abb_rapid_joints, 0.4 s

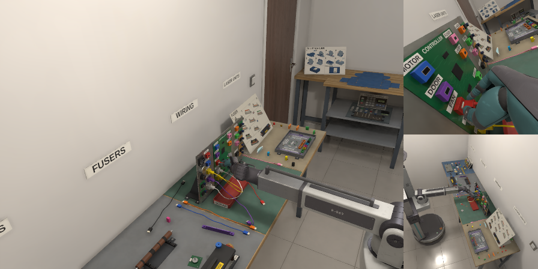R joints 15 90 171 -58 -44 147, 828 -325 1021, 89 -23 -38, -29 -95 -11, 0, tips 12 39 121, 16 63 122, 7 33 70, -8 29 64, -17 31 57. Torso joints 601. Base. Camera 373 1015 1964, 34 -81 -47, -93 -35 -6
MoveAbsJ [15.3,89.5,171.3,-57.8,-43.9,147.2], vmax, fine, tool0;
g_MoveTo 0.0;
Set_thumb [12.3,38.5,121.3];
Set_index [15.6,63.2,122.4];
Set_middle [6.9,32.6,69.7];
Set_ring [-7.6,28.8,63.8];
Set_little [-17.1,30.8,56.7];
Set_torso [601.4];
Set_base [0.0,0.0,0.0];

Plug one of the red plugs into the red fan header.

MoveAbsJ [15.3,90.7,181.1,-52.5,-46.5,142.9], vmax, fine, tool0;
Set_thumb [17.6,59.9,111.8];
Set_index [19.1,39.7,114.8];
Set_middle [6.9,32.6,70.1];
Set_ring [-7.8,29.0,63.4];
Set_little [-16.6,31.1,57.8];
Set_base [0.1,0.0,0.0];
